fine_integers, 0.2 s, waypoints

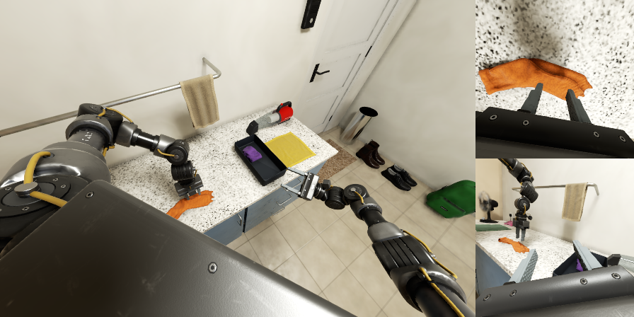R 539 -10 439, 0 100 9, 93 -3 38, 70. L 331 370 322, -2 2 -100, 81 -58 -3, 46. Base. Head 25 52. Camera 119 32 1039, 56 26 -79, 42 -91 0
53930,-979,43879,-9496,-14117,-15397,6955,33127,36978,32228,-27735,-14198,232,4576,0,0,0,4371,9078

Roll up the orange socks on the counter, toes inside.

53919,-999,43890,-9489,-14114,-15398,6955,36018,35106,31610,-27990,-13267,347,4576,2,11,-5,4350,9079
